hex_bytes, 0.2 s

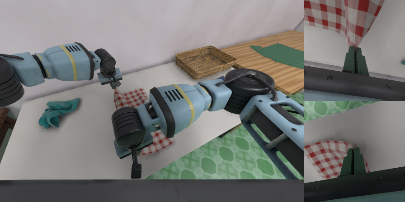R -55 441 118, 0 100 0, -90 0 -43, 2. L -229 439 483, -13 96 25, -90 0 -44, 3. Base. Head 0 50. Camera 544, 0 77 64, 100 0 0

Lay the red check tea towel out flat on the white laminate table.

806889881800800800FFF818888882806841818FFF800800800800800
